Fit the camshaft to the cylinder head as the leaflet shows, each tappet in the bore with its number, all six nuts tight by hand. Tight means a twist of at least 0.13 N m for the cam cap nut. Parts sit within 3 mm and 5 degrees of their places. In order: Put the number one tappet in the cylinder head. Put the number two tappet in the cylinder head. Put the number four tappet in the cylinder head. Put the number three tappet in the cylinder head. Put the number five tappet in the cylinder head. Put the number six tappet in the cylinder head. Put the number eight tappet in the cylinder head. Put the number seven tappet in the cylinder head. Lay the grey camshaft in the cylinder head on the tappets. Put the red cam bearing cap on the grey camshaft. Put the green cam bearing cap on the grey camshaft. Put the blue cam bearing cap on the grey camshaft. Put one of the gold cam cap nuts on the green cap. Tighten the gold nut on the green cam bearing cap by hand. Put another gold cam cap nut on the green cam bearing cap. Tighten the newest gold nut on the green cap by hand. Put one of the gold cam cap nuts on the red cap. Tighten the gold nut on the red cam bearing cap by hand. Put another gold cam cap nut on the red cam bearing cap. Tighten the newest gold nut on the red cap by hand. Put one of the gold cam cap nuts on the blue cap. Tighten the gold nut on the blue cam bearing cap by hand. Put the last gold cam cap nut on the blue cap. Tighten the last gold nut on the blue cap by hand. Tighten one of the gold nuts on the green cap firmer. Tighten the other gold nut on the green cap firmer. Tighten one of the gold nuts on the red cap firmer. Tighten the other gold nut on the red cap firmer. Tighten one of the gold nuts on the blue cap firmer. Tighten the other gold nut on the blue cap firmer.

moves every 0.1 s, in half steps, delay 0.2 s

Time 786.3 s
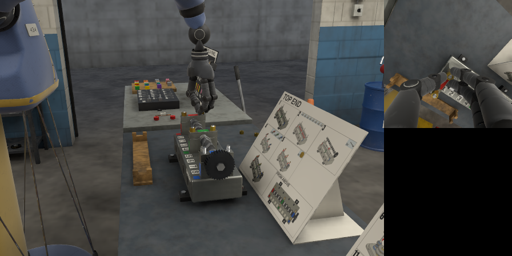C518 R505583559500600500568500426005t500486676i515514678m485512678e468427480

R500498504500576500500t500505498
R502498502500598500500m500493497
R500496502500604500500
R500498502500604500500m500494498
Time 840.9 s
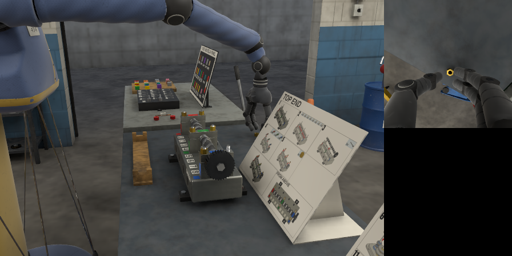C518 R567617605500600500436500577024t500476677i515522678m485523678e482492543

hold
hold
hold
R494510502500496500500
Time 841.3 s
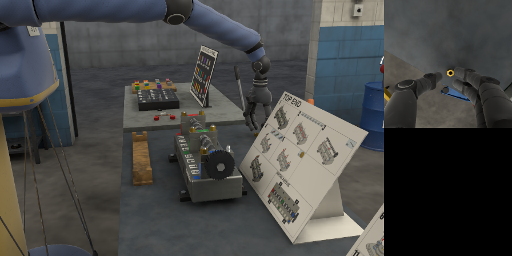C518 R567617605500600500436500577024t500476677i515522678m485523678e482492543

R494524502500494500500
R494528502500494500500
R496520502
R496510500
hold
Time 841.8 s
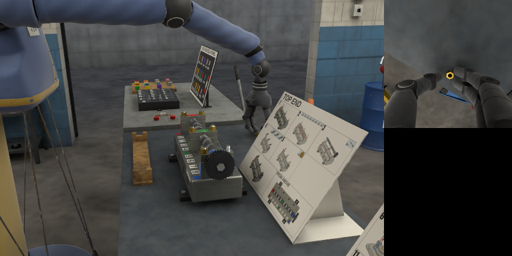C518 R567621605500600500434500575024t500476677i515522678m485523678e481494544

hold
Rt500504500i500496500m500495500
Rt500505500i500495500
Rm500495500
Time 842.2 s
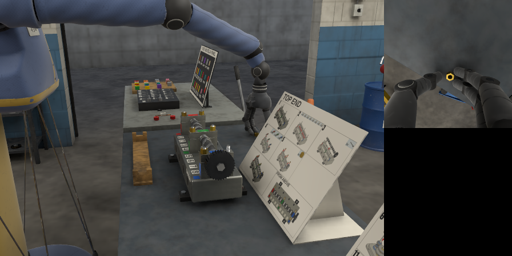C518 R567622605500600500434500575024t500476676i515522678m485522678e481495544

Rt500505500i500495500m500495500
Rt500505500i500495500m500495500
Rt500505500i500495500m500495500
Rt500502499i500498499m500498499
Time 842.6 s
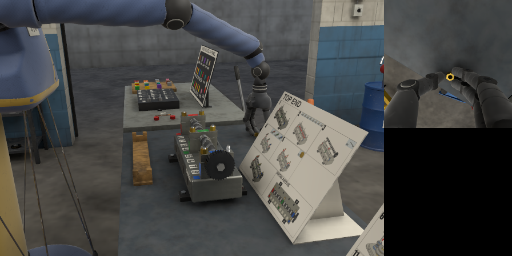C518 R567622605500600500434500575014t500481676i515517678m485517678e481495544

Rt500505498i500497498m500496498
Rt500507497i500495498m500494498
Rm500495498
R496494500
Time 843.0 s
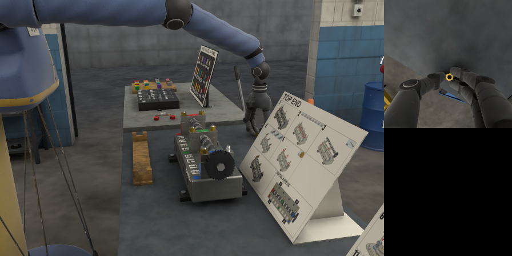C518 R567622605500600500434500575007t500484676i515514677m485513678e481495544

R496478498500498500500
R494458492500496500500m500496499
R487438470500486500500i500495498
R478428449500474500500
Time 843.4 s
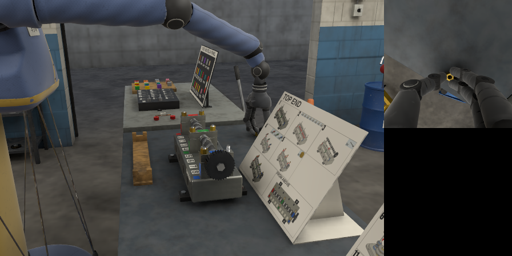C518 R567621605500600500433500574004t500486676i515513677m485512677e482494543

R474438433500466500500
R472454429500462500500
R472468425500462502500
R472474425498462502500
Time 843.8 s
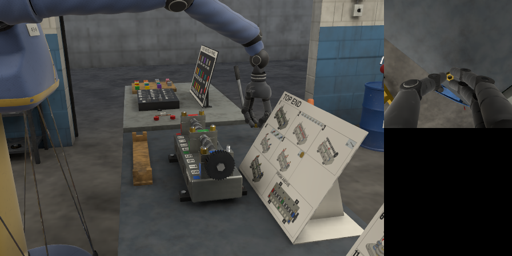C518 R563608596501600500422501563004t500486676i515513677m485512678e484480527

R472476425498462502500e498476422
R472476427500460502500
R472476425500462502500
R470478427500462500500e492480428
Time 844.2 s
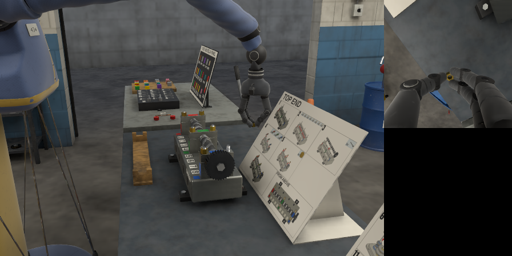C518 R558603580501600500408501539004t500486676i515513677m485512678e484470509

R472476425500462500500e490490420
R472478425498462502500e488488430
R472478427498462502500e486488434
R472476429500462500500e484496426
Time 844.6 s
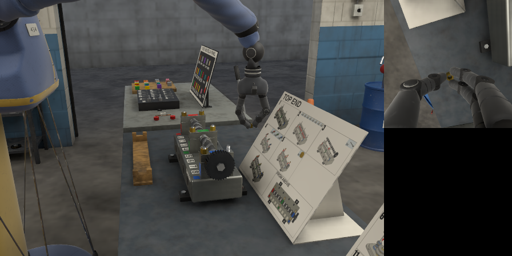C518 R552599563501600500401501511004t500486676i515513677m485512678e482464490

R472476427500462500500e482496427
R472476425498462502500
R472476427498462502500e478486439
R472478427500462500500e476500429
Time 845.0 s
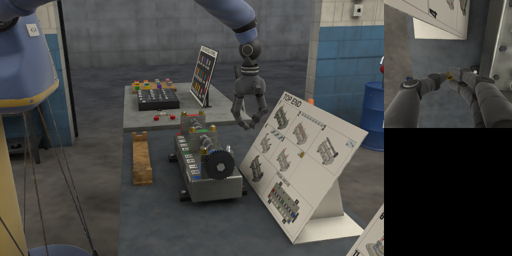C518 R547595547501600500402501483004t500486676i515513677m485512678e478461474

R472478425500462500500e472500425
R472476425500462500500e472492437
R472476427498462502500e472506435
R472476429498462502500e470510433
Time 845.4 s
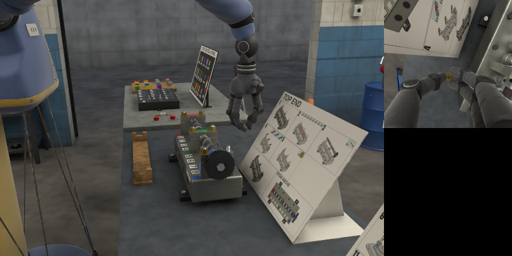C518 R542590531501600500410501456004t500486676i515513677m485512678e472458458

R472478427500462500500e466498437
R472478427498462500500
R472476427498462500500
R472476427498462500500e462500441
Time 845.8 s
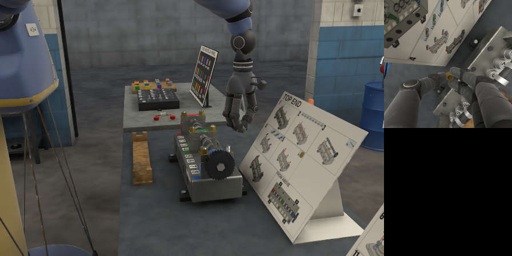C518 R536586515501600500426501432004t500486676i515513677m485512678e464456442

R472478425500462502500e460516435
R472478425500462502500e458510439
R472478427498462500500
R472474429498462500500
